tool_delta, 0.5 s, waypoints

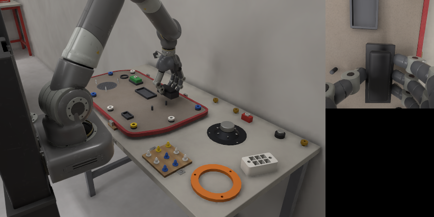R 14 556 1201, -2 99 11, 80 -4 59, 42, tips 0 -34 175, 30 31 178, 0 31 178, -30 31 178. Base. Camera 1516, -1 48 87, 100 2 0

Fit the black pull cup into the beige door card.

R614470516500500500485t500530488i500483495m500483495r500482495 B500500500
